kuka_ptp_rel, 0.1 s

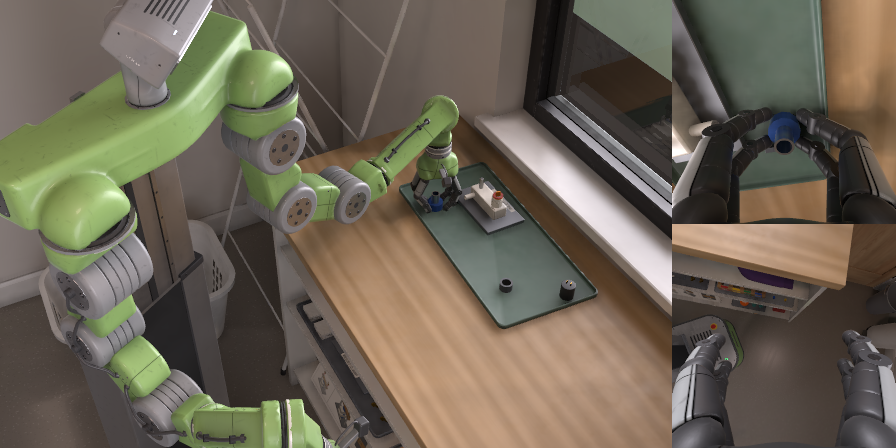R joints 4 -17 54 91 143 147 147, 489 -134 138, 26 34 -90, 93 -34 14, 126, tips 18 -74 147, 18 74 147, -18 74 147, -18 -74 147. L joints 78 9 41 55 49 -132 14, 182 670 20, 0 0 -100, -73 -68 0, 26, tips 18 21 147, 18 -21 147, -18 -21 146, -18 21 147. Torso joints 739. Base. Camera 918 -756 1391, -44 60 -67, 83 56 -4

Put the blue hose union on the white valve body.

L: GRIP(18.6)
